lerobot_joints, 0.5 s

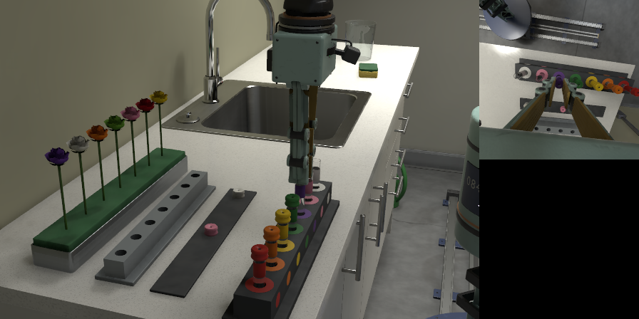R joints -14 31 108 0 41 55, 723 173 142, 0 0 -100, 66 75 0, 19. Torso joints 148. Base. Camera 1194 1057 562, -35 -86 -38, -93 37 0
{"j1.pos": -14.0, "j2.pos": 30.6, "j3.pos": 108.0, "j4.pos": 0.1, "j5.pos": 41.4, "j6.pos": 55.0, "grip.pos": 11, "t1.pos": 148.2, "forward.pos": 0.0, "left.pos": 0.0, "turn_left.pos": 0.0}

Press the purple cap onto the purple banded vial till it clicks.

{"j1.pos": -14.0, "j2.pos": 31.4, "j3.pos": 108.5, "j4.pos": 0.1, "j5.pos": 40.2, "j6.pos": 54.9, "grip.pos": 4, "t1.pos": 148.2, "forward.pos": -0.1, "left.pos": 0.0, "turn_left.pos": 0.0}
